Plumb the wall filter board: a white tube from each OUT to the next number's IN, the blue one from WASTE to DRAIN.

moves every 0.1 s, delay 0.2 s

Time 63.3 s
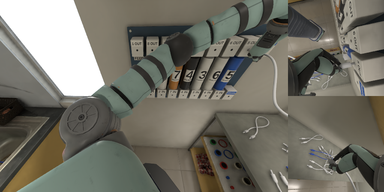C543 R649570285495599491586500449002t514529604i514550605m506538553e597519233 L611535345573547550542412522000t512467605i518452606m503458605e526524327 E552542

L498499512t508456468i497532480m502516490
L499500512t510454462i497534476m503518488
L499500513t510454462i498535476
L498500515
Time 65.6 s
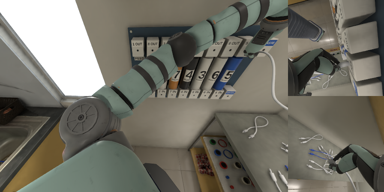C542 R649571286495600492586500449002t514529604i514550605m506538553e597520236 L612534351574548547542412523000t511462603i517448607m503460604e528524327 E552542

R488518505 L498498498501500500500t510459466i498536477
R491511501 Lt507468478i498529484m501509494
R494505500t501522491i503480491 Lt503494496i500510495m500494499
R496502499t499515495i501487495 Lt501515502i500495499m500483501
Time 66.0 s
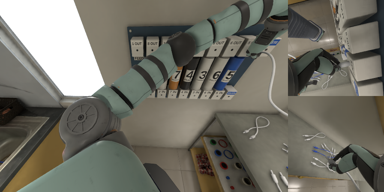C543 R644580287495599491586500449002t514529604i514550605m506538553e598522234 L612534348574548548542412523000t511462603i518449606m503460604e527524325 E552542

Rt499511496i501491497 Lt501518502i499493499m500482501
Rt499512496 Lt501520502m500484501
Ri502490497 Lt500509500i499496499m500494500
Rt499511496i502489496 Lt500502500i500499500m500499500
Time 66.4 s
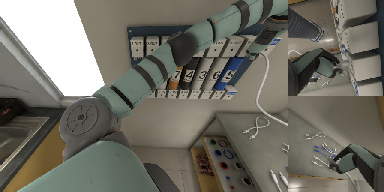C543 R643582287495599491586500449003t514528604i513551605m506538553e598522234 L612534349574548548542412522019t513475604i518443605m504444605e527524325 E552542

Lm500502500
hold
R499499499 L497498497i500501500
L489492493501504502500
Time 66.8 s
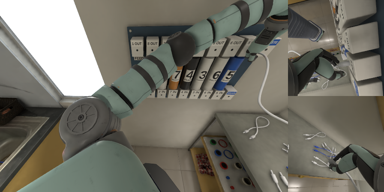C543 R643582287495599491586500449003t514529604i513551605m506538553e598522234 L612534348574547548542412522026t513480604i518441605m504441605e527524325 E552542

Rt498512496i502487496 L480487488503507505500
Rt498511496i502489496 L477487482503507505500
L479489475502506504500
L484493465502505504500
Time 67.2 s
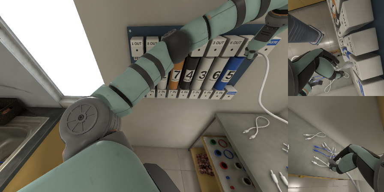C543 R643582287495599491586500449003t514529604i513551605m506538553e598522234 L606531345575549545547414517025t513480605i518442605m504442605e524523328 E552542

Rt498512496i502487496 L489498458502504503500
Rt499515495i503485495 L493503454501503503500
Rt499518494i503482493 L497506453501502503500
Rt500520492i504480491 L498506456501502502500
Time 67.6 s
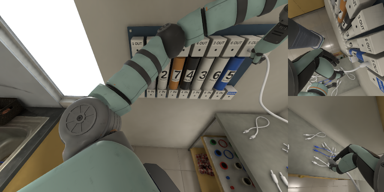C543 R643582287495599491586500449003t514529604i513551605m506538553e598522234 L601529329575551541552415510025t513480605i518442605m504442605e520519330 E552542

Rt500522490i504478489 L498505462500503502500
Rt501525489i505476488 L498503474
L498501486
Rt500521491i504479490 L498500494
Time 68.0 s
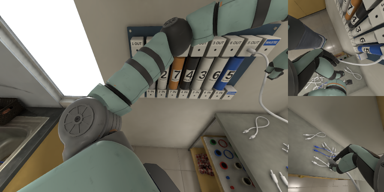C543 R643582287495599491586500449002t514529604i513550605m506538553e598522234 L600532312575553539555417508025t513480605i518442605m504442605e522516326 E552542

Rt499514495i503486495
Rt498510496i502489496 L499499499
hold
hold
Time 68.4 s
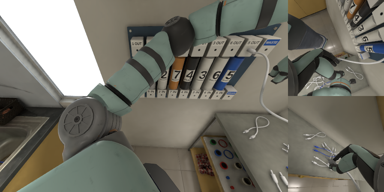C543 R643582287495599491586500449003t514529604i514551605m506538553e598522234 L600533310575554539555417508025t513480605i518442605m504442605e523516324 E552542

hold
hold
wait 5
Rt499507498i501494498 L499509496495491497500
R500500498t500501500i500499500 L500521493489482494500
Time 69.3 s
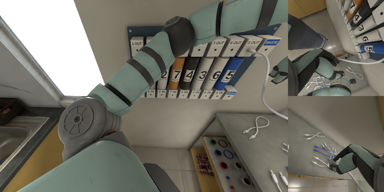C543 R643582287495599491586500449003t513528604i513550605m506538553e598522234 L600533310575554539555417508025t513480605i518442605m504442605e523516324 E552542

R506509492t500499500i500501500 L500524492487479492500
R513519485500501500500t500499500i500501500 L501524493487479492500
R517523482t500498500i500501500 L501524493486479493500
R517523481i500502500 L501524492486479493500
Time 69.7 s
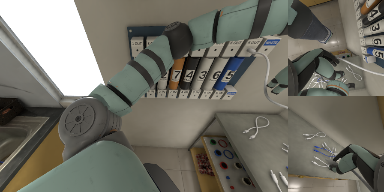C543 R644584286495599491586500449006t513526604i513552605m506538553e599523233 L600541308570554548544416530025t513480605i518442605m504442605e524519326 E552542

R516523481t499493500i500507500m500499502 L501524493487479493500
R516522482501500500500t499487500i500514500m500498504 L500523493487479493500
R515522482i500512500m500498506 L499523493486479492500
R515523482t500490500i500507500m500499506 L500524494486479492500
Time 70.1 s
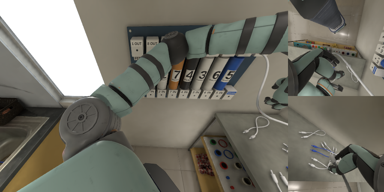C543 R652595278495599491585500448010t513523605i513555605m506538553e605528228 L601552305558557558520421558025t513480605i518442605m504442605e523525329 E552542

R516523483t500496500m500500505 L500524495487480493500
R517523482t500499500 L500523495487480493500
R516523482m500501502 L501523494487479492500
R516523482t500501500 L501523494487479492500
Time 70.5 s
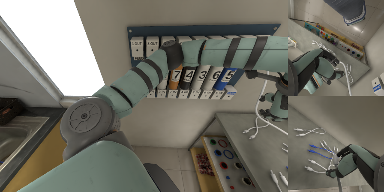C543 R660606271494599492585500448028t513511605i513566605m506536560e609535224 L601564303545564562490434575025t513480605i518442605m504442605e523531333 E552542

R516523482t500502500 L500523494486479493500
R514521483 L500524494486479493500
R508512490 L500524494487479492500
L500523495487479492500
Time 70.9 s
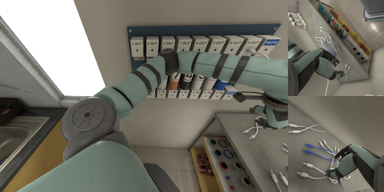C543 R668617263494599492585500448028t513511605i513567605m506537562e612543221 L601575301532572561457453577025t513480605i518442605m504442605e522538335 E552542

L499523495486479492500
R498497500 L499523495486479492500
L500523496487479493500
L500524495487479493500
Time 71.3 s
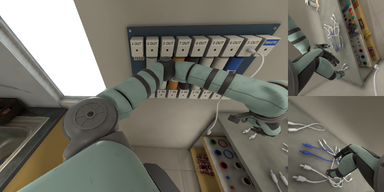C543 R670621261494600492585500448026t513512605i513567605m506537562e613545220 L602587298522581555429475566025t513480605i518442605m504442605e521546337 E552542

L500524495487479492500
L500521496488481493500
R498498499 L499512497492488495500
hold
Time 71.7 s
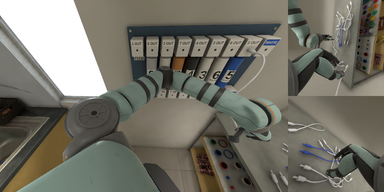C543 R670621261495600492585500448026t513512605i513567605m506537562e613545220 L602598296516589543409495542025t513480605i518442605m504442605e520556337 E552542

L498499499
hold
hold
hold
